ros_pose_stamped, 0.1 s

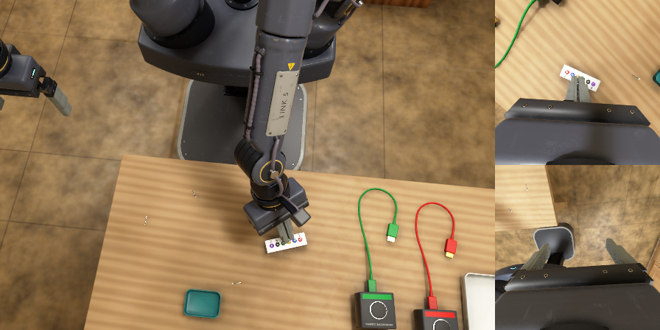R 399 -320 1034, 0 0 -100, 0 -100 0, 110. L 539 148 833, 37 30 -88, 62 -79 -1, 2. Camera 709 87 1672, -35 -4 -94, -10 99 0
right_pose: {position: {x: 0.3986, y: -0.3204, z: 1.0336}, orientation: {x: -1.000, y: 0.000, z: 0.001, w: 0.000}}
right_gripper: {position: 0.1100}
left_pose: {position: {x: 0.5387, y: 0.1477, z: 0.8333}, orientation: {x: -0.918, y: -0.314, z: -0.228, w: 0.084}}
left_gripper: {position: 0.0017}

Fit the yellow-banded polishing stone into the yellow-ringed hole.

right_pose: {position: {x: 0.3986, y: -0.3206, z: 1.0335}, orientation: {x: -1.000, y: 0.000, z: 0.001, w: 0.000}}
left_pose: {position: {x: 0.5387, y: 0.1478, z: 0.8306}, orientation: {x: -0.918, y: -0.315, z: -0.228, w: 0.084}}
left_gripper: {position: 0.0167}
